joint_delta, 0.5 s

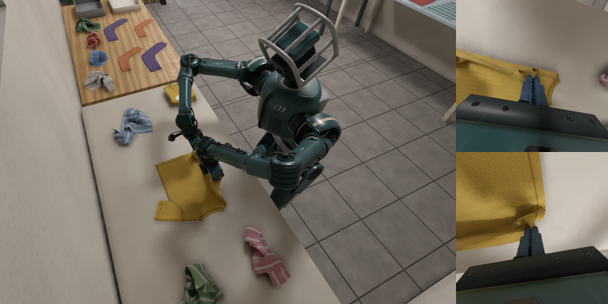R joints 99 31 -106 101 -73 82 -114, 408 -106 911, -21 0 -98, -1 -100 0, 4. L joints 116 27 -119 102 119 -74 63, 413 102 961, -15 0 -99, -1 100 0, 3. Torso joints 367. Base. Camera 651 683 1879, -29 -57 -77, -90 44 1

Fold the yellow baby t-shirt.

R464457509369568562414499 L430440498310550433380498
